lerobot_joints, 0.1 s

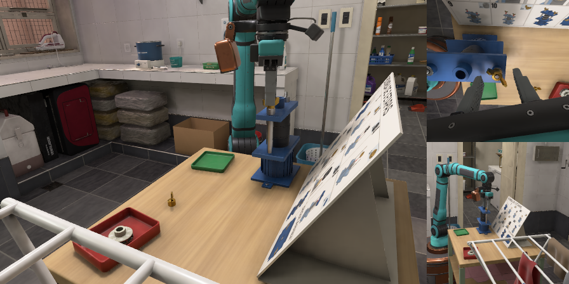R joints -10 3 89 0 87 104, 685 114 1024, 0 0 -100, 100 -6 0, 50. Camera 1333 107 1170, -91 -18 -36, -18 98 -5
{"j1.pos": -10.4, "j2.pos": 3.4, "j3.pos": 89.2, "j4.pos": -0.2, "j5.pos": 87.1, "j6.pos": 103.9, "grip.pos": 46}

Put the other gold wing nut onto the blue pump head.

{"j1.pos": -9.3, "j2.pos": 4.1, "j3.pos": 83.9, "j4.pos": -0.2, "j5.pos": 91.8, "j6.pos": 94.7, "grip.pos": 46}
